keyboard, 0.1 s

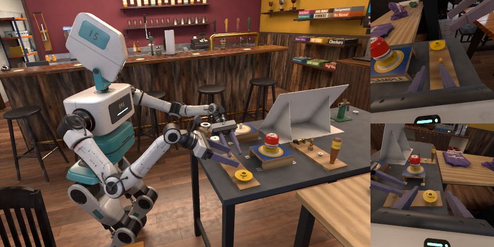R 153 492 760, 86 50 11, 13 0 -99, 93. L 199 576 915, 25 58 -78, -95 0 -31, 42. Base. Camera 618, -2 41 91, 100 6 0

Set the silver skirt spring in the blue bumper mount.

L> a4 r3 s1 e1
